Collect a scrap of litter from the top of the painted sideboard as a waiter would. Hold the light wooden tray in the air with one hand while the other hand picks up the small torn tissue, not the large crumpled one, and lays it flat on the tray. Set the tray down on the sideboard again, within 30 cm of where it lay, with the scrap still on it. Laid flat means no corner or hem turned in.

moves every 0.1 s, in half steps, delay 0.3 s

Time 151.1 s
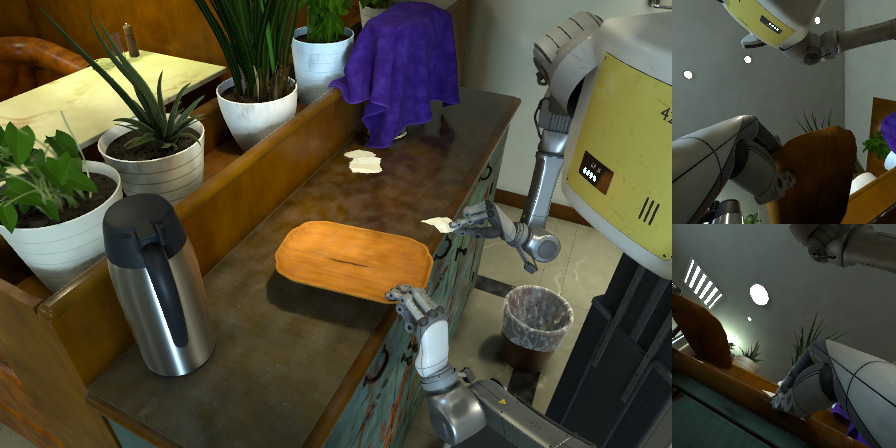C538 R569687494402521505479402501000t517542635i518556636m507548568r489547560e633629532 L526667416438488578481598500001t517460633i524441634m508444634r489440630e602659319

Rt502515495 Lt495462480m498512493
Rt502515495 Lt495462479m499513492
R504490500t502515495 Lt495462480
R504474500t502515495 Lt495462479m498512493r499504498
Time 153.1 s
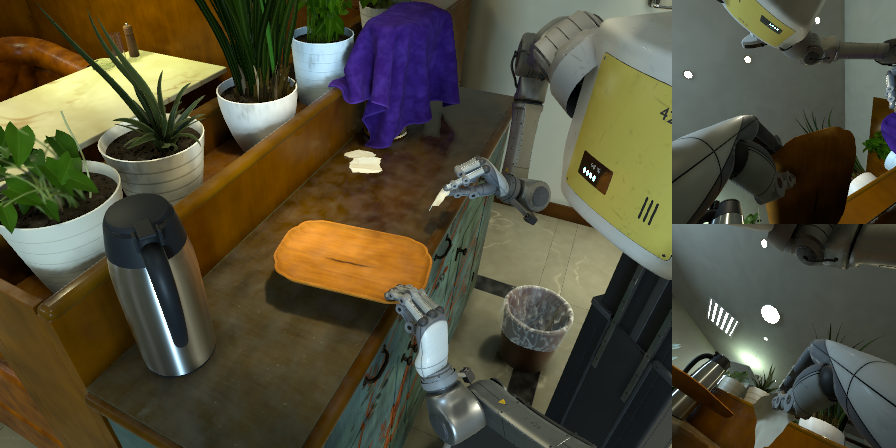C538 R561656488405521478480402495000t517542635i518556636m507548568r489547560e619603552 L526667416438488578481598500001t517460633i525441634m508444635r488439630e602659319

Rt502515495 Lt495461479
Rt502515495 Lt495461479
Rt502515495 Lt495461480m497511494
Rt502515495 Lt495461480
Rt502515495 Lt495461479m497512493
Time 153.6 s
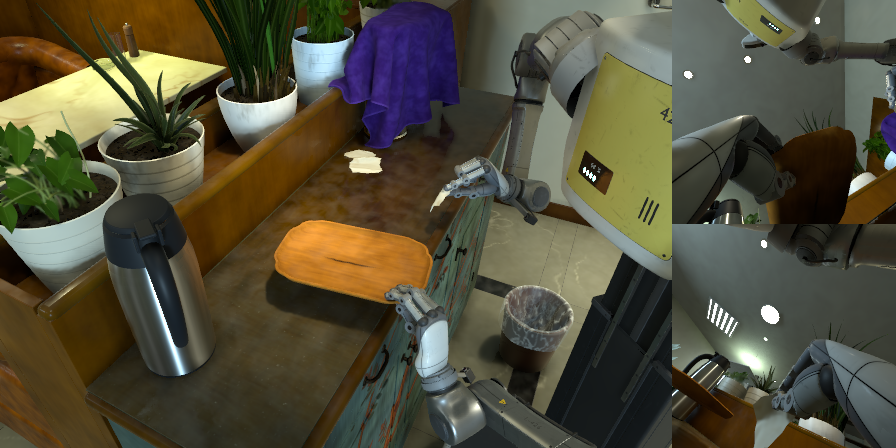C538 R561656488405521478480402495000t517542635i518556636m507548568r489547560e619603552 L526667416438488578481598500001t517460633i525441634m509444634r488439630e602659319

Rt502515495 Lt495461479m498513492
Rt502515495 Lt495461480
Rt502515495 Lt495461480m499514492
Rt502515495 Lt495461479m498513492r501504498
Rt502515495 Lt495461479
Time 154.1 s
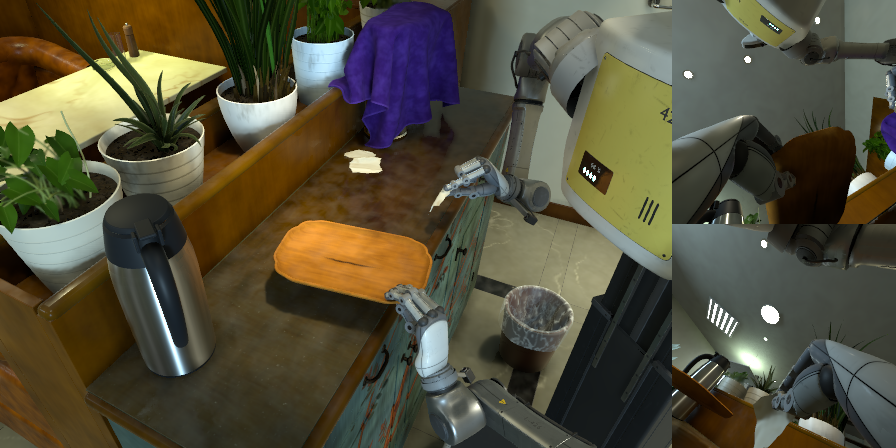C538 R561656488405521478480402495000t517542635i518556636m507548568r489547560e619603552 L526667416438488578481598500001t517460633i525441634m507444634r488439630e602659319

Rt502515495 Lt495461479m497512493
Rt502515495 Lt494462480i497514494m496511494r500503498
Rt502515495 Lt495461479m497512493
Rt502515495 Lt495461479m499515491
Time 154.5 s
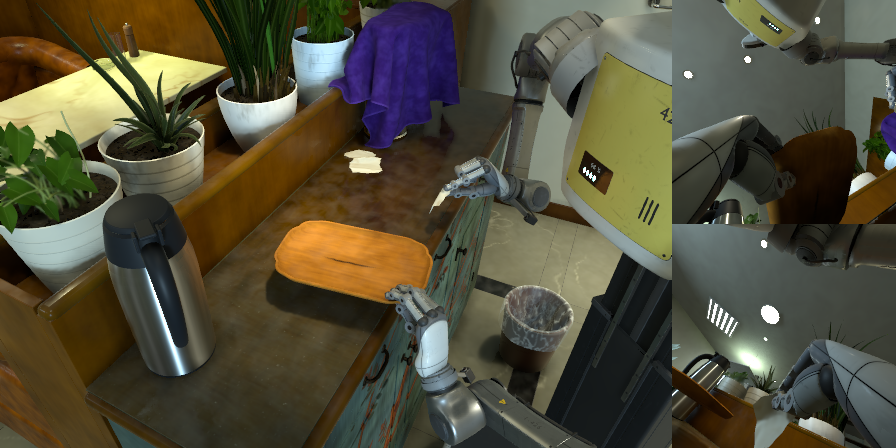C538 R561656488405521478480402495000t517542635i518556636m507548568r489547560e619603552 L526667416438488578481598500001t517460633i525441634m509444634r489439630e602659319

Rt502515495 Lt495461479i499516493
Rt502515495 Lt495462479i499516493m499514491
Rt502515495 Lt495461480i498515494m499514492r499502499
Rt502515495 Lt495461479i497513494m499514491
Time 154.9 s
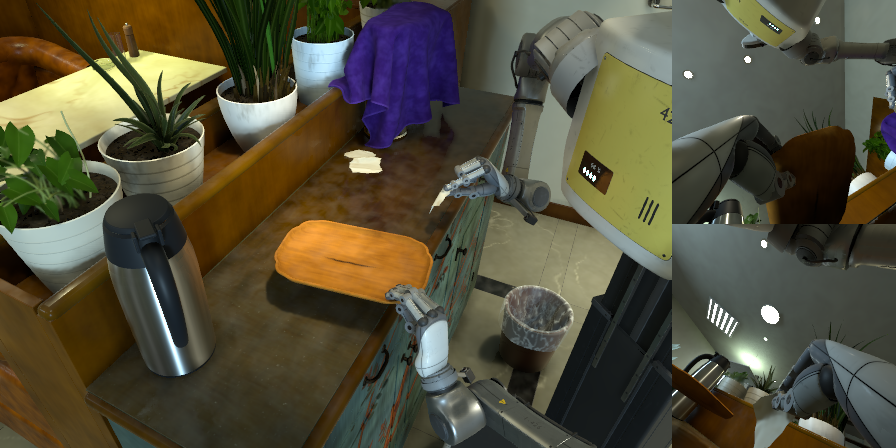C538 R561656488405521478480402495000t517542635i518556636m507548568r489547560e619603552 L526667416438488578481598500001t517460633i523441634m507444634r489439629e602659319

Rt502515495 Lt495461479m501516490
Rt502515495 Lt495461479i497514494
Rt502515495 Lt494462480m498513493
Rt502515495 Lt495461479m499513492
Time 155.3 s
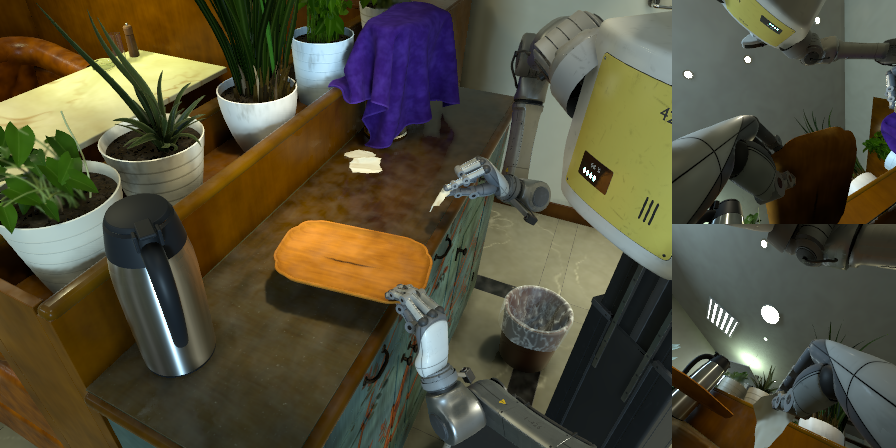C538 R561656488405521478480402495000t517542635i518556636m507548568r489547560e619603552 L526667416438488578481598500001t517460633i525441634m506444634r488438629e602659319

Rt502515495 Lt495461479i498515494m499514492
Rt502515495 Lt495462479m500516490
Rt502515495 Lt495461479m502517489r501503499
Rt502515495 Lt495461479i497514494m499514492
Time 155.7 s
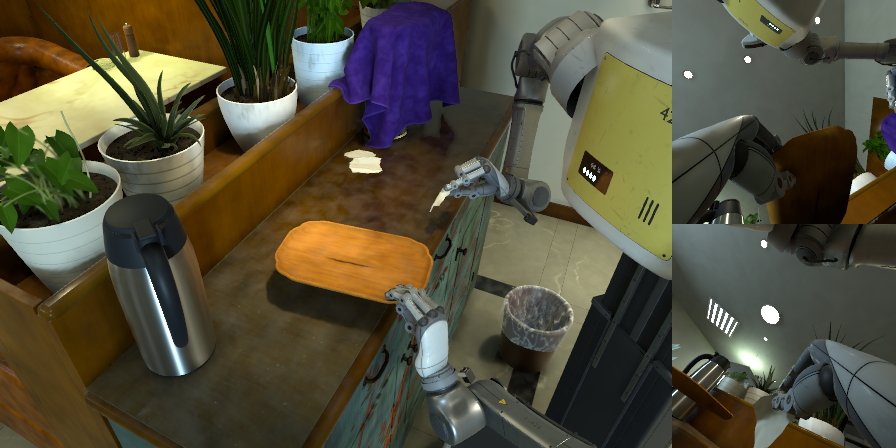C538 R561656488405521478480402495000t517542635i518556636m507548568r489547560e619603552 L526667416438488578481598500001t517460633i524441634m503445634r488438629e602659319

Rt502515495 Lt494461480m498513493
Rt502515495 Lt494462479m499513492
Rt502515495 Lt494461480m497511494
R491490489500498498500t502515495 Lt495461479m497512493
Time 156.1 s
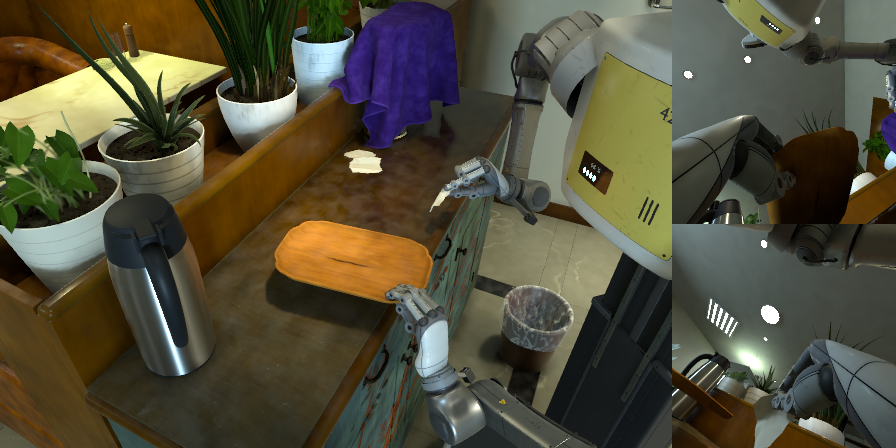C538 R561656488405521478480402495000t517542635i518556636m507548568r489547560e619603552 L526667416438488578481598500001t517460633i526441634m507444634r489438630e602659319

R475476477502498498500t502515495 Lt495461479m500515490
R458462462504498496500t502515495 Lt495461479
R443452449504496494500t502515495 Lt495461479
R433444440504494492500t502515495 Lt495461479m500515491
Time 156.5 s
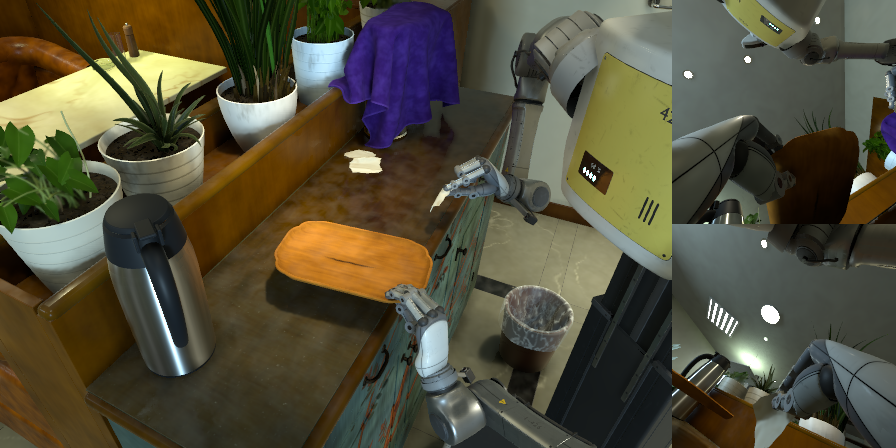C538 R559655487405521477479402495000t517542635i518556636m507548568r489547560e617603553 L527667416438488578481598500001t517460633i526441634m505444634r489438630e602659319

R429442438504494494500t502515495 Lt495461479
R425450434504494494500t502515495 Lt495461479
R422462432504490494500t502515495 Lt495461479
R420476430504486494500t502515495 Lt495461479
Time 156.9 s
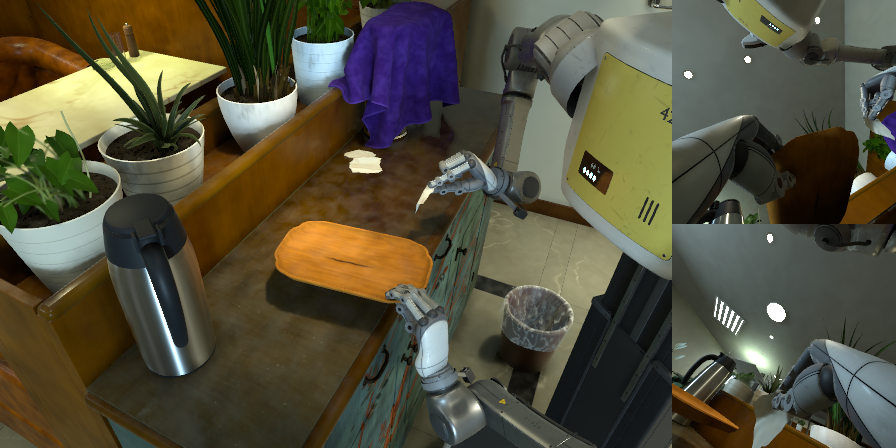C538 R546645477407527476475404491000t517542635i518556636m507548568r489547560e609600555 L526667416438488578481598500001t517460633i526441634m505444634r489438630e602659319

R418490429504484494500t502515495 Lt495461479
R416498427504482494500t502515495 Lt495461479
R416502427502482492500t502515495 Lt495461479
R416504427502482492500t502515495 Lt495461479
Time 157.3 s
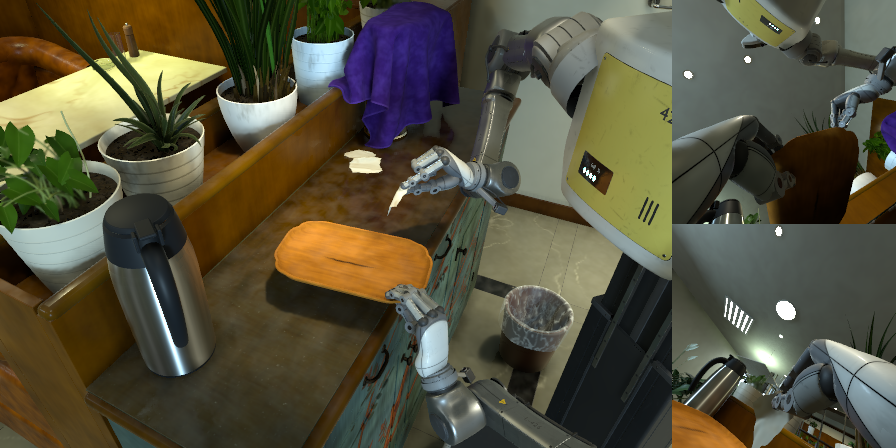C538 R529639463410531471471405486000t517542635i518556636m507548568r489547560e599607553 L526667416438488578481598500001t517460633i526441634m505444634r489438630e602659319

R416504429502482494500t502515495 Lt495461479
R416502429502482494500t502515495 Lt495461479
R416504429504482492500t502515495 Lt495461479
R416504427504482492500t502515495 Lt495461479
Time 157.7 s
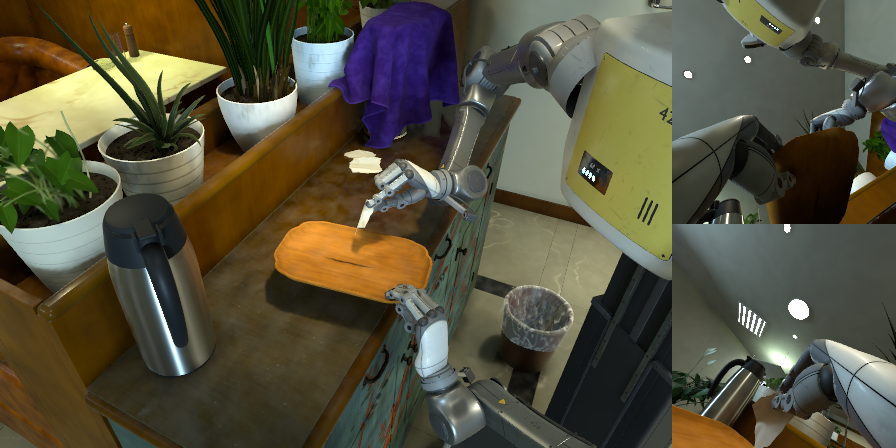C538 R511641448416536460469407481000t517542635i518556636m507548568r489547560e585616548 L526667416438488578481598500001t517460633i526441634m505444634r489438630e603659319

R416504429502482492500t502515495 Lt495461479
R437508444504484492500t502515495 Lt495461479i496514494m500515492
R466514466507488490500t502515495 Lt495461479
R506520494509492488500t502515495 Lt495461479i497515494m500514492
